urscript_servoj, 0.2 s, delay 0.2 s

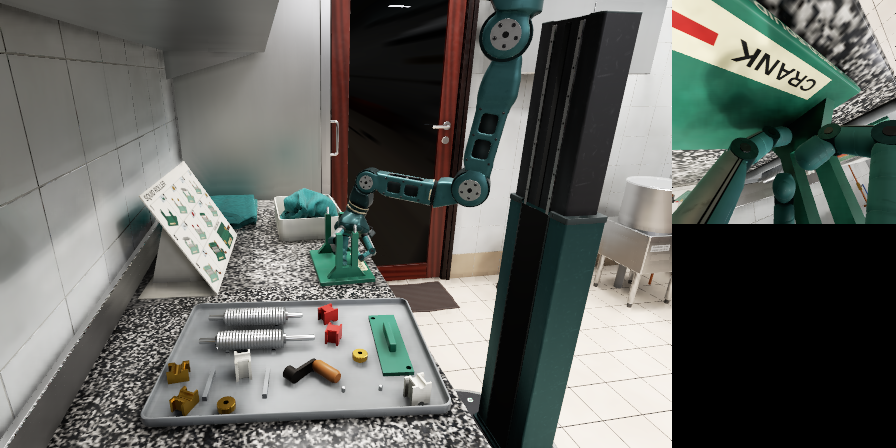R joints 31 0 96 3 -74 -121, 416 -91 876, 28 53 -80, -20 85 49, 10, tips 0 0 152, 17 10 112, -17 10 112. Torso joints 811. Base. Camera 620 915 1358, -16 -93 -33, -98 17 1
servoj([0.5383, 0.0019, 1.6674, 0.0602, -1.2975, -2.1122])
rq_move(238)
set_thumb([0.000, 0.000, 0.152])
set_index([0.017, 0.010, 0.112])
set_middle([-0.017, 0.010, 0.112])
set_torso([0.811])
set_base([0.000, 0.000, 0.0000])

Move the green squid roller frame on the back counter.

servoj([0.4834, -0.0227, 1.6922, 0.0368, -1.2921, -2.0546])
rq_move(237)
set_thumb([0.000, 0.001, 0.152])
set_base([0.000, 0.000, -0.0008])
